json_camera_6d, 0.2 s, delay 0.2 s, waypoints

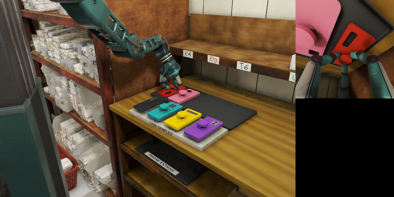R 128 -66 1294, 18 70 69, -65 -44 62, 31, tips 0 -22 152, 22 13 152, -20 12 152. Base. Camera 529, -6 -90 -42
{"arm": {"position": [0.128, -0.066, 1.294], "rotation": [-0.738, 0.564, -0.372, -0.650, -0.445, 0.616], "gripper": 0.031, "thumb": [0.000, -0.022, 0.152], "index": [0.022, 0.013, 0.152], "middle": [-0.020, 0.012, 0.152]}, "base": [0.000, 0.000, 0.000]}

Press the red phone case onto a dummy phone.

{"arm": {"position": [0.124, -0.096, 1.275], "rotation": [-0.732, 0.565, -0.381, -0.657, -0.437, 0.614], "gripper": 0.013, "thumb": [0.000, 0.004, 0.138], "index": [-0.009, -0.005, 0.131], "middle": [0.010, -0.005, 0.132]}, "base": [0.000, 0.000, 0.000]}
